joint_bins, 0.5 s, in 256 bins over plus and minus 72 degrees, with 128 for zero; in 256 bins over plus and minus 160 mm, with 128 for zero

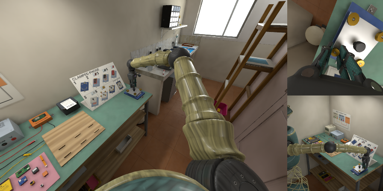R joints 110 34 42 62 124 69 161, 942 -410 57, -1 0 -100, -56 83 0, 22. Torso joints 594. Base. Camera 125 -45 634, 67 -40 -62, -51 -86 0

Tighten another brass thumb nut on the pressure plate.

128 128 128 128 128 127 132 30 128 128 128 128
